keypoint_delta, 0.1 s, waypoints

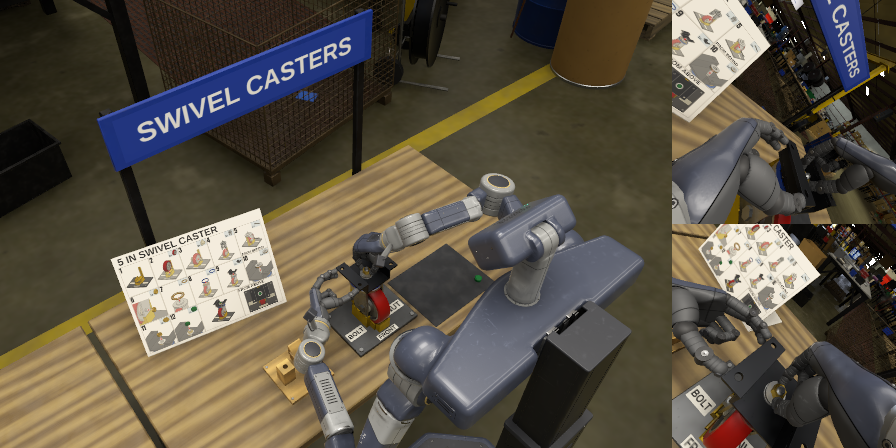R 70 1272 1063, -1 100 0, -82 -1 57, 7, tips 13 31 124, 15 62 125, 7 44 64, -10 41 57, -22 42 52. L 8 1267 1009, 77 0 64, 64 -10 -76, 70, tips 15 -4 124, 24 -89 126, 7 -89 125, -10 -40 66, -21 -39 59. Base. Camera 1472, -1 72 70, 100 1 0

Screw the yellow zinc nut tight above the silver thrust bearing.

R498500501507500497498500503t501496500i500505500m500500499r500500500l500500501 L500499499497503506502502498t500500500i500501500m500500500r500499500l500500500 B500500500
